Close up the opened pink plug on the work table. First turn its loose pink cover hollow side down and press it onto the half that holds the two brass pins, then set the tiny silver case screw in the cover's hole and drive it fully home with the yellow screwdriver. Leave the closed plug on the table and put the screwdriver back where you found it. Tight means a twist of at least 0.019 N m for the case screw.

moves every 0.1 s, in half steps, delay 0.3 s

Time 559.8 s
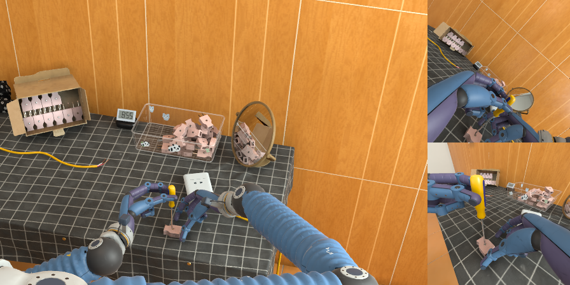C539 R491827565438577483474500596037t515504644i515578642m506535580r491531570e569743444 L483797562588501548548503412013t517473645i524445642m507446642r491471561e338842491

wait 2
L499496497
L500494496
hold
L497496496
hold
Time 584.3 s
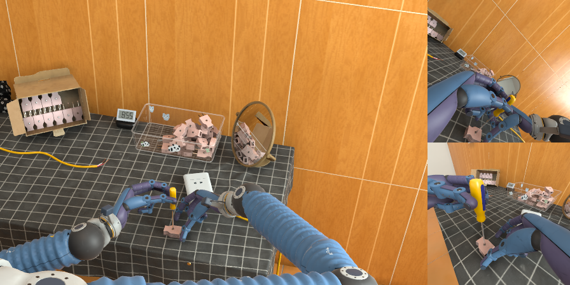C539 R491827565438577483474500596037t515504644i515578642m506535580r491531570e569744444 L484798562598501519519504402013t517473645i524445642m507446642r491471561e322835506

L497500501
hold
hold
L499500502500512500500
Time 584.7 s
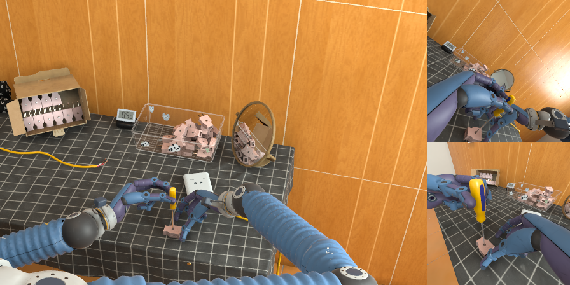C539 R491827565438577483474500596037t515504644i515578642m506535580r491531570e569744444 L484798562600501502502504400013t517473645i524445642m507446642r491471561e316830513

L498500504500524500500
L497500507499528502500
L497500507499528502500
L499500506500530500500
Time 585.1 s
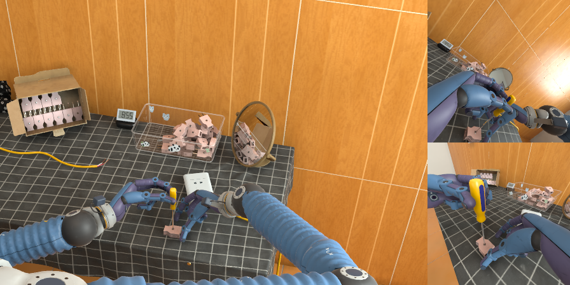C539 R491827565438577483474500596037t515504644i515578642m506535580r491531570e569744444 L484798562600501496496504400013t518473645i524445642m507445642r491471561e315829515

L499500506500530500500
L499500506499530502500
L499500506499528502500
L497500505500518500500
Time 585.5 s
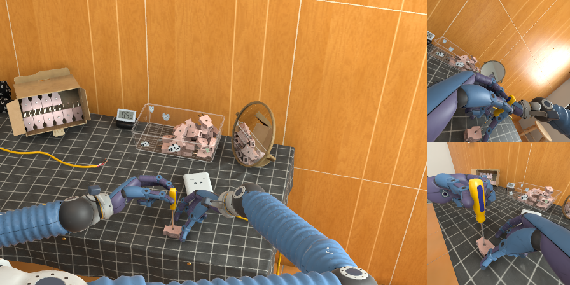C539 R491827565438577483474500596037t515504644i515578642m506535580r491531570e569744444 L484798562598501479479504402013t517473645i524445642m507445642r491471561e309818527

hold
hold
hold
hold
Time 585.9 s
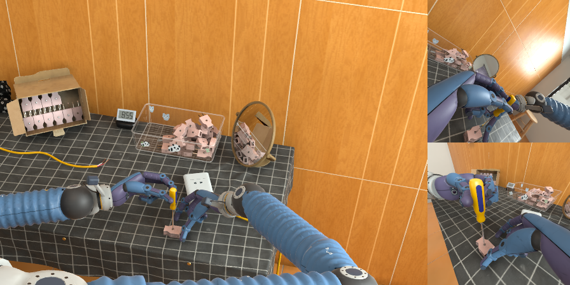C539 R491827565438577483474500596037t515504644i515578642m506535580r491531570e569744444 L484798563592500461461503408013t517473645i524445642m507445642r491471561e307807538

L499500502501512503500
L500500504501522503500
L501500507500528500500
L502500505500528500500
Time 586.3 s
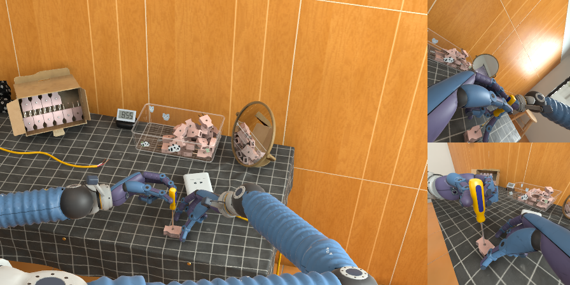C539 R491827565438577483474500596037t515504644i515578642m506535580r491531570e569744444 L484798563592501460460503408013t517473645i524445642m507445642r491471561e307807538

L502500505499528502500
L502500505499528502500
L502500505502528501500
L500500504502526501500
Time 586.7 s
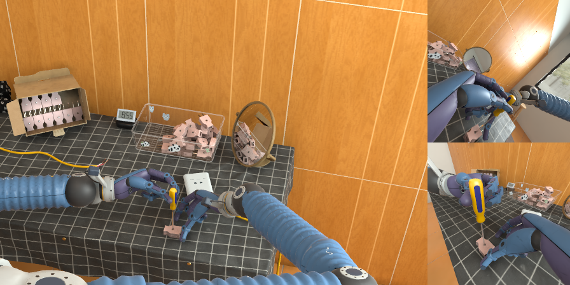C539 R491827565438577483474500596037t515504644i515578642m506535580r491531570e569744444 L484798563584501446446504416013t518473645i524445642m507445642r491471561e308795548

L498500504499518502500
hold
hold
L497500496502500501500
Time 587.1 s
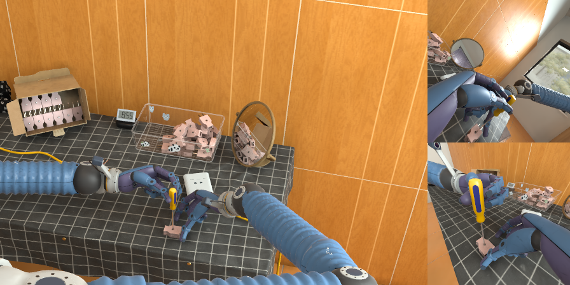C539 R491827565438577483474500596037t515504644i515578642m506535580r491531570e569744444 L484798563571501429429504429013t518473645i524445642m507445642r491471561e312783556

hold
hold
L498500499
hold
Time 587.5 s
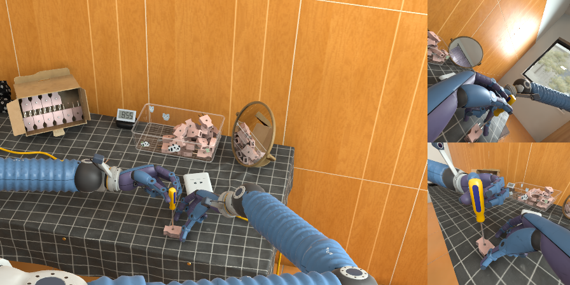C539 R491827565438577483474500596037t515504644i515578642m506535580r491531570e569744444 L484798564570501428428503430013t518473645i524445642m507445642r491471561e313781557

hold
L501500498500512500500
L504500502500522500500
L505500504499528502500
L503500504501528503500
L503498504502528501500
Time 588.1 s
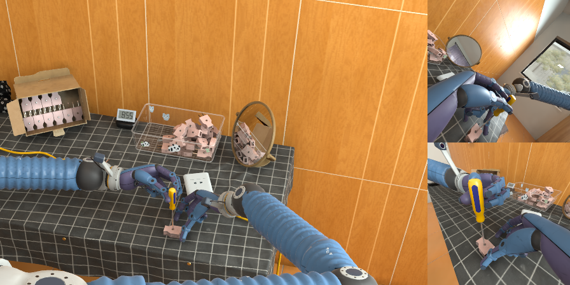C539 R491827565438577483474500596037t515504644i515578642m506535580r491531570e569744444 L484798563566501425425503434013t517473645i524445642m507445642r491471561e314780557

L503500504502528501500
L504500502500528500500
L504500502500528500500
hold
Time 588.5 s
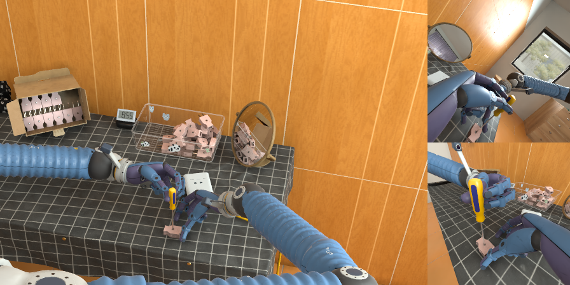C539 R491827565438577483474500596037t515504644i515578642m506535580r491531570e569744444 L485798564550501413413503450013t517473645i524445642m507445642r491471561e323772561

L498498499501506503500
hold
hold
L498500499
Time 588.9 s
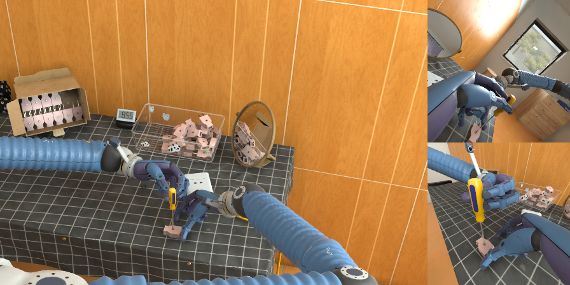C539 R491827565438577483474500596037t515504644i515578642m506535580r491531570e569744444 L485798564537501407407503463013t518473645i524445642m507445642r491471561e333769562

hold
hold
L495500497500490500500
L493500497500478500500
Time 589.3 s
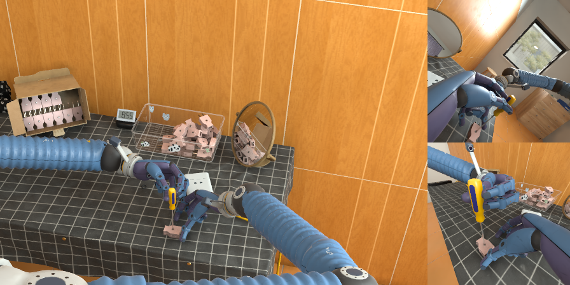C539 R491827565438577483474500596037t515504644i515578642m506535580r491531570e569744444 L485798564536502407407503464013t517473645i524445642m507445642r491471561e333768563

L491500496500472500500
L492498494500472500500
L495498496500482500500
L501496498
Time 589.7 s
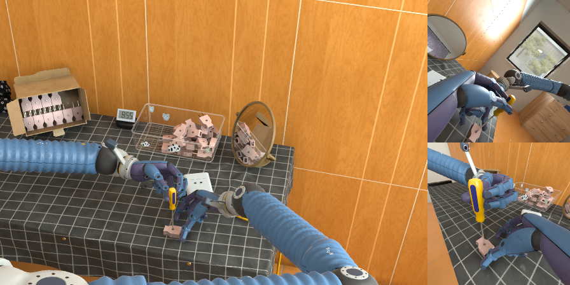C539 R491827565438577483474500596037t515504644i515578642m506535580r491531570e569744444 L485798564545502411411503455013t517473645i524445642m507445642r491471561e329769562

L503494499
L501490498
L498486499
L496484498501496498500
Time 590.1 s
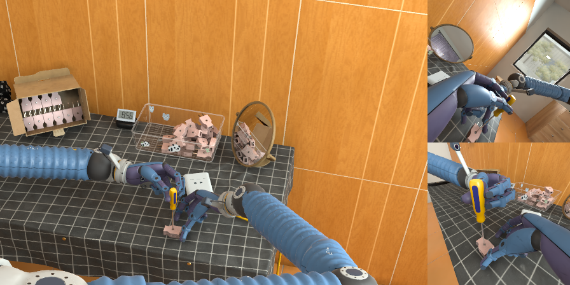C539 R491827565438577483474500596037t515504644i515578642m506535580r491531570e569744444 L485798564554501416416503446013t517473645i524445642m507446642r491471561e322773561

L494490495501478498500
L489494490500458500500
L486498487500446500500
L486496487500444500500
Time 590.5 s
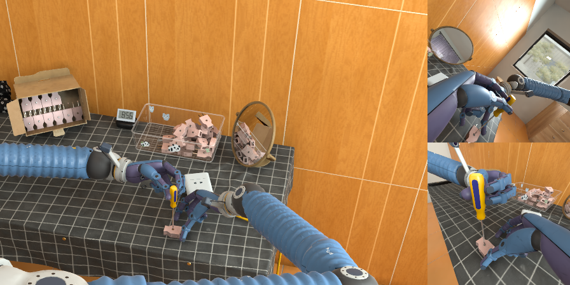C539 R491827565438577483474500596037t515504644i515578642m506535580r491531570e569744444 L485796564557502418418503443013t517473645i524445642m507446642r491471561e322772561

L490498484500444500500
L492498485499446497500
L493500486499446497500e509644387
L494500484500438500500e528632385
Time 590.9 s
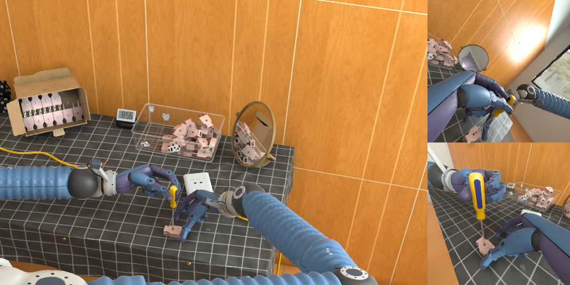C539 R491827565438577483474500596037t515504644i515578642m506535580r491531570e570744443 L484796563583502444444503417013t517473645i524445642m507446642r491471561e309787553

L496496480501428498500e552626374
L498494477500422496500e584628354
L501494478500420496500e614620341
L502498481499424497500e624594353
